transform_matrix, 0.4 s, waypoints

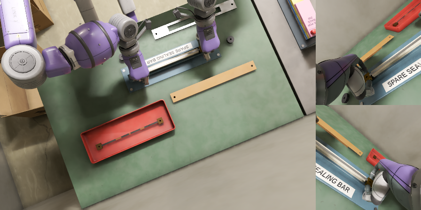R 442 22 26, 1 -7 -100, 100 0 1, 9, tips 18 30 106, 18 63 108, 6 45 63, -10 42 56. L 442 272 26, 0 7 -100, -100 0 0, 9, tips 18 -30 106, 18 -63 108, 7 -45 62, -10 -43 55. Base. Camera 649 -2 933, -8 4 -100, 38 92 1
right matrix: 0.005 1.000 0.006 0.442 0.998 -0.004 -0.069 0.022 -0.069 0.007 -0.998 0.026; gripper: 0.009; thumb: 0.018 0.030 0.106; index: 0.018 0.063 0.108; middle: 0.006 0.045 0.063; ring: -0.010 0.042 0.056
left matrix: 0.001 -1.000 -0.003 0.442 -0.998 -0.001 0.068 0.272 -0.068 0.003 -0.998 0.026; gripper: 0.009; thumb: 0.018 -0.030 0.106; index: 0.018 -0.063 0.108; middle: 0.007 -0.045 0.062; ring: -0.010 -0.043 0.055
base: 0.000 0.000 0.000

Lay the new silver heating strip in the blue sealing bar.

right matrix: 0.005 1.000 0.006 0.442 0.998 -0.005 -0.070 0.022 -0.070 0.006 -0.998 0.029; gripper: 0.011; thumb: 0.017 0.028 0.106; index: 0.018 0.065 0.108; ring: -0.010 0.042 0.057
left matrix: 0.000 -1.000 -0.005 0.442 -0.998 -0.001 0.070 0.272 -0.070 0.005 -0.998 0.029; gripper: 0.011; thumb: 0.017 -0.028 0.107; index: 0.019 -0.065 0.108
